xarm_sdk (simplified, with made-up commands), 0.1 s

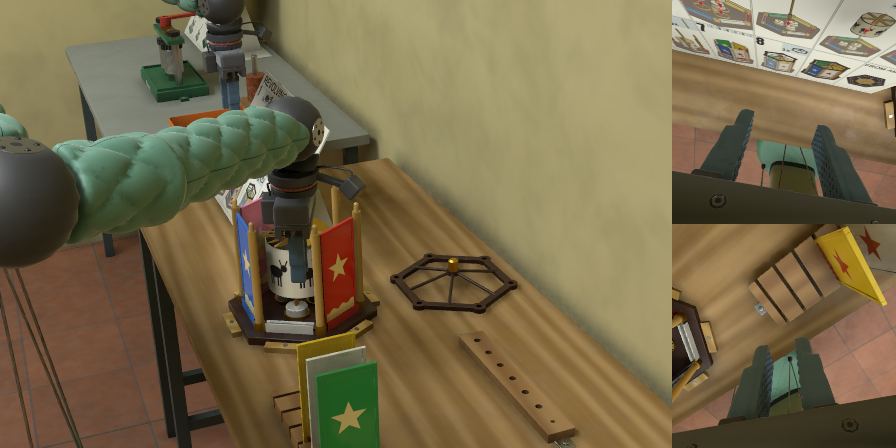R 537 -441 248, 0 0 -100, -39 -92 0, 21. L 607 223 272, 0 0 -100, 0 -100 0, 50. Base. Camera 192 -1670 920, 28 86 -43, 94 -33 -4
right.set_servo_cartesian([537.3, -440.9, 247.9, 179.9, 0.1, -22.8])
right.set_gripper_position(160)
left.set_servo_cartesian([606.5, 222.6, 272.4, -180.0, 0.2, -0.2])
left.set_gripper_position(389)
base.move(0.0, 0.0, 0.0)

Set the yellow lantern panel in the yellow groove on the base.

right.set_servo_cartesian([539.2, -483.0, 246.2, 180.0, 0.2, -12.8])
left.set_servo_cartesian([606.5, 222.7, 272.3, -180.0, 0.2, -0.2])
